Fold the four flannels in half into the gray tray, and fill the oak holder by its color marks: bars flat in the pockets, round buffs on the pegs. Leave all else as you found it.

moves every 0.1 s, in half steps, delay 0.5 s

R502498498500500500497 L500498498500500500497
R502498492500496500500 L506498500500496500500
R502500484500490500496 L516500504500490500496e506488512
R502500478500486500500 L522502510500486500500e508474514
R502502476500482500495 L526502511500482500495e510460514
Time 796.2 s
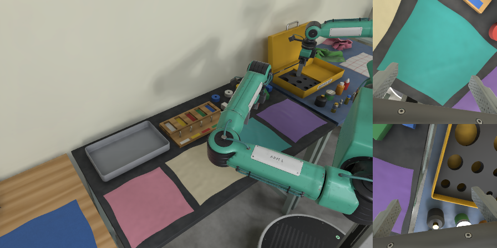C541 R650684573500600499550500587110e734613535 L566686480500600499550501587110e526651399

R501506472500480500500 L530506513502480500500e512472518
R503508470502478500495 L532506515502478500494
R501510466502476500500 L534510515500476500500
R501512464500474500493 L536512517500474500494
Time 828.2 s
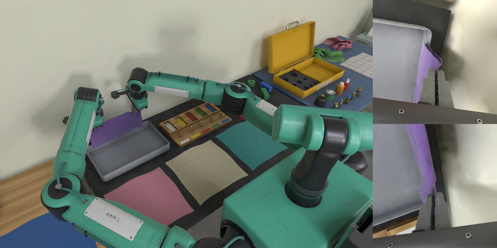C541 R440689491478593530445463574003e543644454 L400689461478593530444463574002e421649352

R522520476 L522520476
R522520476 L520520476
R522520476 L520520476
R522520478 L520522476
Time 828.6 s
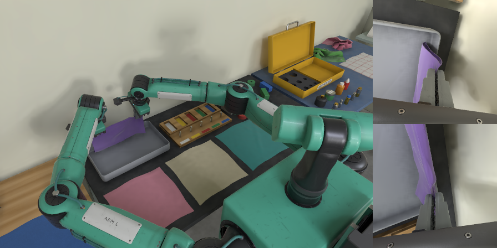C541 R442695487478593530445462574003e548645458 L403695458478593530444462574002e419652348

R522522478 L520522476
R520522478 L520520476
R520522478 L518520478
R520520478 L518522480
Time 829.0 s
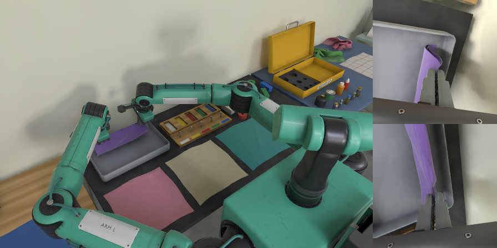C541 R446700482478593530445462574003e553647462 L407700453478593530444462574002e417654342

R520520480e508506506 L518520480
R518520482 L518518480
R518518482 L518520480
R518520480 L516520480
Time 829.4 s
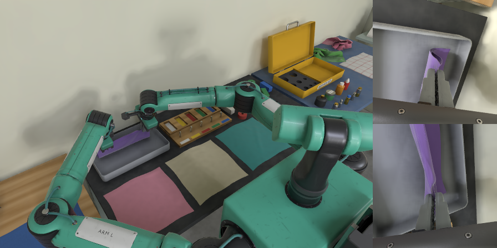C541 R450705477478593530445462574003e556650464 L410705448478593530445462574002e415657338

R516520482 L514518482
R516518484 L514518484
R516516486 L514516484
R514516486 L514516486
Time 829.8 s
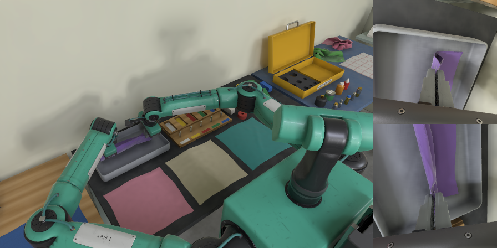C541 R453710473478593530445462574003e559651466 L414710443478593531445462574002e414659334

R512514488 L510514486
R512512488 L510512488
R510512490 L510510490
R510510492 L510510490
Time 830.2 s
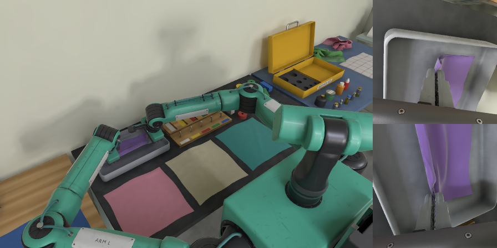C541 R456714469478593530445462574003e561653467 L416714440478593530445462574002e414661331

hold
R504500498
R504498500
hold
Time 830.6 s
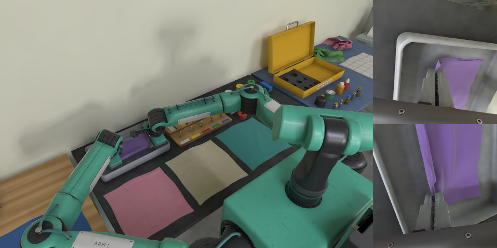C541 R458718466478593530445462574003e561655468 L418718437478593530444462574002e413662329

hold
hold
R502498500500500500510 L502498498500500502512
hold
L502498500500500500500
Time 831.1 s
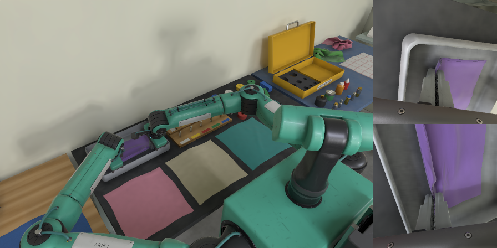C541 R459719466478593530445463574003e562655468 L419719436478593530444463574002e413663328

hold
R504498498500500500513 L504498500500500500512
hold
hold
hold
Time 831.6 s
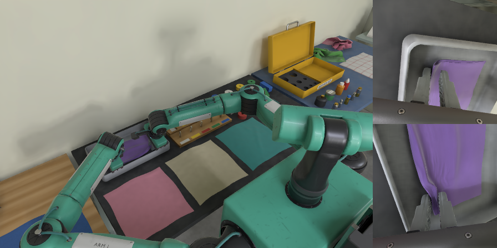C541 R458719466478593530445463574013e562655468 L419719436478593530445462574014e413663328

hold
hold
R504492498 L504490498498500500500
R506482494498500498500 L506480494496500498500
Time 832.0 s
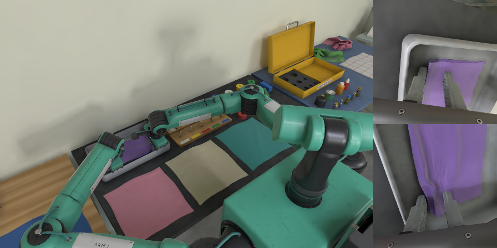C541 R459719466478593530444463574026e562655468 L419719436478593530445462574026e413663328

R510470490496500498500e500484500 L510470490496500496500e500496502
R512464488494500498500e502480500 L512464488496500496500e500482504
R512458490494500496500 L510460488496500496500e498472500
R512454490496500496500 L510454488494500496500e500478506
R512454488496500496500 L512452488e500482504
R510450488496500496500 L512450490496500498500
R510454490494500496500 L510454490494500496500
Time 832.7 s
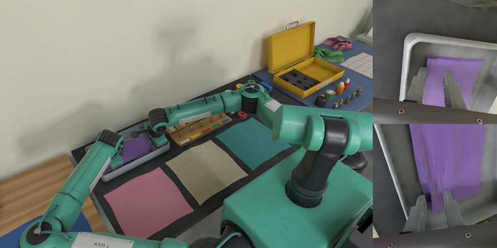C541 R460714464479594528444465575026e563652469 L420715435480594528444466575026e413660328

R508456492494500496500 L508454494494500496500
R506462494496500496500 L508460494494500496500
R506466496496500496500 L506464494496500496500
R504476496496500498500 L504476496496500498500
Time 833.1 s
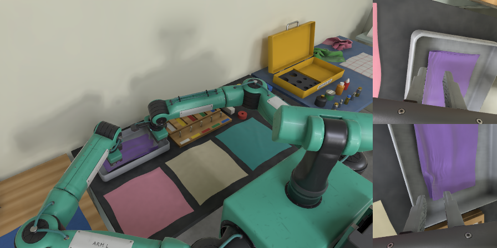C541 R462705462482595525443469576026e563647469 L422705432482595525443469576026e413655327

R504488498
L504496500
hold
hold
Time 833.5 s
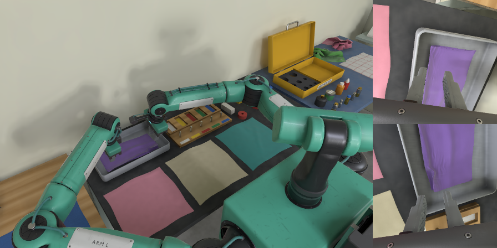C541 R463695460485597520442475578026e563643468 L423695431485597521442475577026e413651328

hold
hold
L504498502
hold
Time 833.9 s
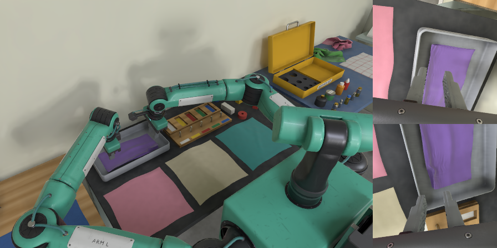C541 R463694460485597520442475578026e563643468 L423694431486597519442476578026e413650329

hold
L504498500
hold
R504498498 L504498498
R508498488498500498500 L508498488500500498500
R512498476e496496498 L512498476498500498500
R515500468496500498500e500496500 L513500466496502498500
R517500464496500496500 L517502462496502498500
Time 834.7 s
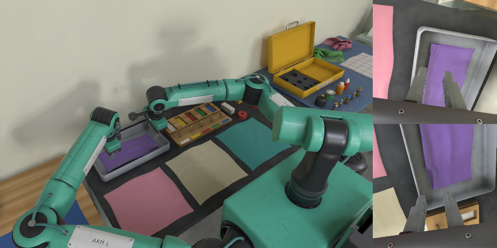C541 R463694460485597520442475578026e563643468 L423694431485597519442476578026e413650329

R519504458496502496500 L519504460494500496500
R521506452494502496500 L519506456494500496500
R523510450494500496500 L521508450494500496500
R523512448494500496500 L521510446494500496500
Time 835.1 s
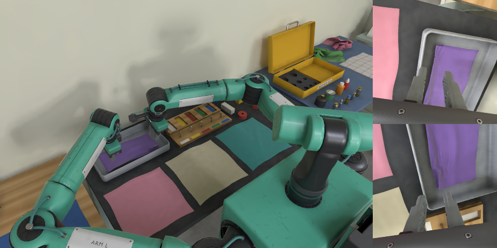C541 R465694455487598517442478578026e563642468 L425694425487598518442478579026e412650326

R523514444494500496500 L523514446494502494500
R525516444492500494500e492508496 L523518446494502494500
R525522444492502494500 L523520444492500496500
R525524444494502496500 L525524444492500496500
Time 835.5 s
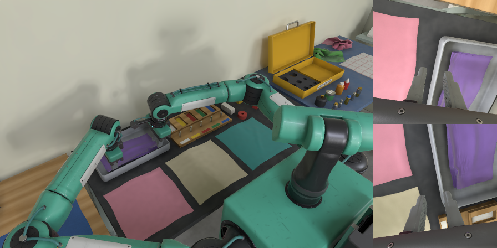C541 R468696446490598514442482579026e563643468 L428696417489598514442482579026e411651319

R525526444494500496500 L525526446492502494500
R523526446492500494500 L523526446494502494500
R521528448492500494500 L519528448494500496500
R521530452494500496500 L519530452494500496500
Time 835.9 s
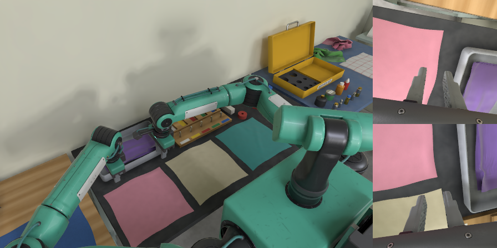C541 R473700433493599509442489581026e561645467 L433700404493599510442488580026e411653310

R519528458496500496500 L519528458494500496500
R519526462496502496500 L517526462494500496500
R515524466496502498500e490514494 L515524468
R513520472496500498500e492510496 L513518474498502498500
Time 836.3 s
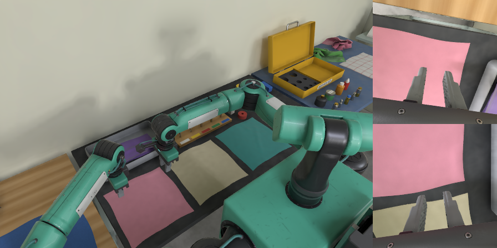C541 R477706421497600504442495581026e559650467 L437706392497600505442494581026e411656301

R508510482 L510510484
hold
hold
hold
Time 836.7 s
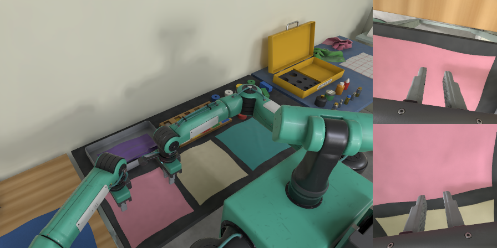C541 R481712412500600501443499582026e557653465 L441713384499600501442499581026e412658295

R504504500 L502504500
R502512500 L500510498e500496502
R500518500 L500516498
R500520500 L500518500
R500520500 L500522498
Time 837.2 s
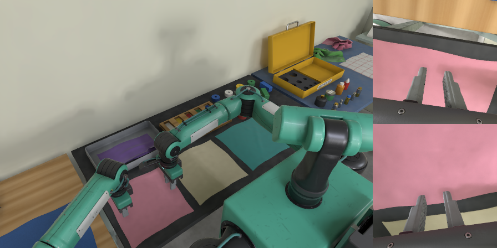C541 R481714410500600500442500582026e557654465 L441714382500600501443500582026e412658293

R500520498 L500520498
R502518498 L500516500
R502514500 L502512500
R502508500 L502506500
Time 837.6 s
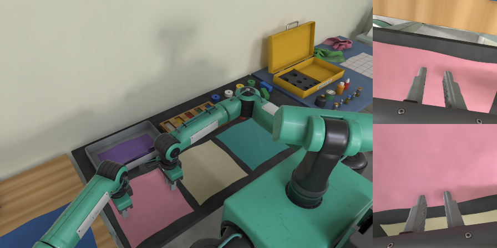C541 R481718410500600500442500582026e556656465 L441718382500600501443500582026e412658293

R502502500
L502500500500500500503
hold
L504500500500500500497
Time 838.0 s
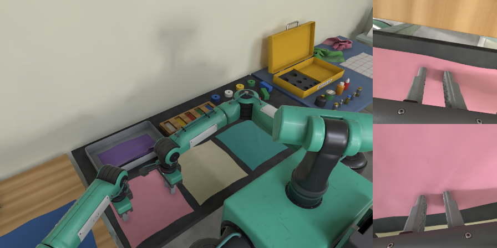C541 R481722410500600500442500582026e556659465 L441722382500600501443500582026e412660293

hold
hold
L502500500
hold
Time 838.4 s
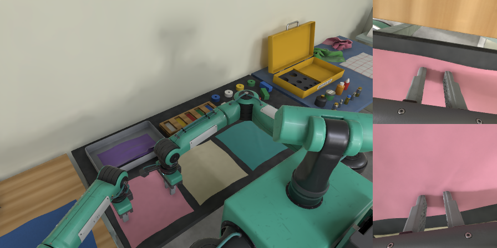C541 R481722410500600500442500582026e556659464 L440722382500600501443500582029e412660293

R502502500500500500495 L502500500500500500496
hold
L502502500
hold
R502502500500500502495 L502502500500500500494
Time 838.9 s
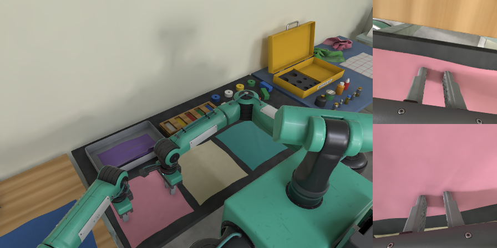C541 R481722410500600500442500582026e556659464 L441722382500600500443500582026e412660293

hold
R502502500500500500500
R502502500500500500494 L502502500500500500495
hold
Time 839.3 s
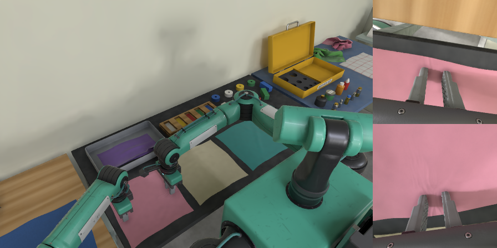C541 R481722410501600500442500582022e556659464 L441722382500600500443500582022e412660293

R502502502500500500497 L502502500500500500496
hold
R502502500
R502502500500500500497 L502502500500500500497
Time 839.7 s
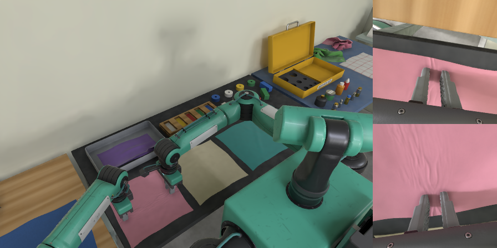C541 R481722410500600500442500582012e556659464 L441722382500600500443500582013e412660293

hold
R502502500500500500495
hold
hold
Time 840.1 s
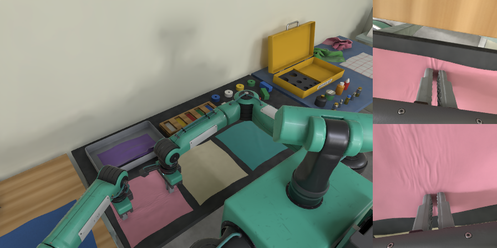C541 R481722410500600500442500582009e556659464 L441722382500600500443500582008e412660294

hold
hold
hold
hold
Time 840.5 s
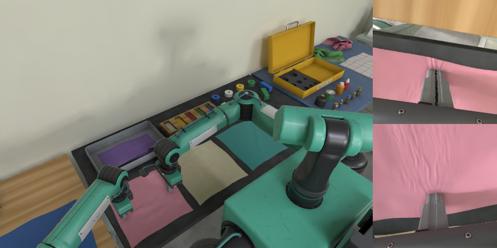C541 R481722410500600500442500582000e556659464 L441722382500600500443500582001e412660294

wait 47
R504494500 L502492500
R504486500500500500540 L502486498502500500540
R502484500500500502540 L502486498502500500540
R502490498500500502540 L504488498500500500535
R504494500500500500520
hold
R502498500
R502500498 L502500500
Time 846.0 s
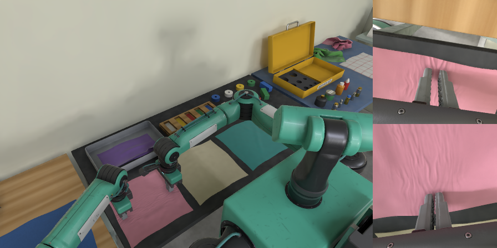C541 R481720410500600500442500582025e556658465 L440720381500600501443500582033e412659293

R502506498 L502504500
R502510500 L502510500
R502512500 L502512500
R502510500 L504510500
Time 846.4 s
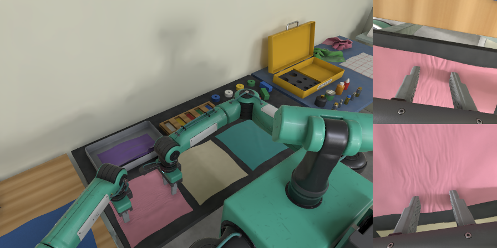C541 R481720410500600500442500582045e556658465 L441720382501600500443500582046e412659293

hold
hold
R504504500500500500493 L502502500500500500492
hold
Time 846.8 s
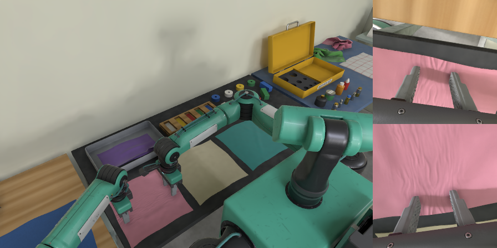C541 R481722410500600500442500582045e556659465 L440722382501600500443500582046e412660293

hold
L502502500
R502502500500500500495 L502502500500500500496
hold
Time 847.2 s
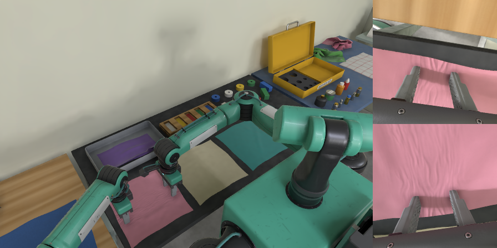C541 R481722410500600500442500582040e556659465 L441722382500600500443500582038e412660293

R502504500500500500494 L502502500500500500493
hold
R502502500500500500494 L502502500500500500495
hold
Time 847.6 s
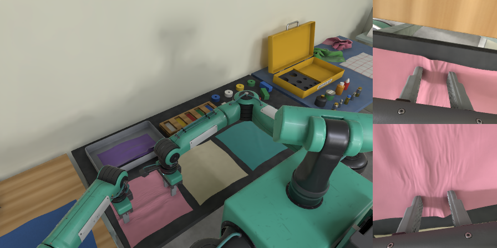C541 R481722410500600500442500582034e556659465 L441722382500600500443500582035e412660293

R502504500502500500494 L502502500500500500493
hold
hold
R502504502500500500494 L502502498500500500495
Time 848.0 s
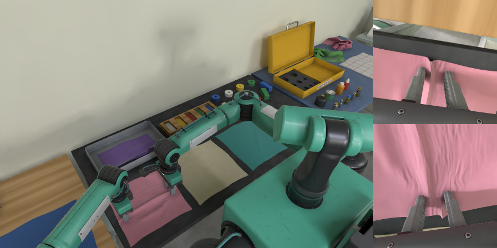C541 R481722410500600499442501582024e556660464 L441722382500600500443500582024e412660294

hold
hold
R502502502500500502496 L502502500500500500495
hold
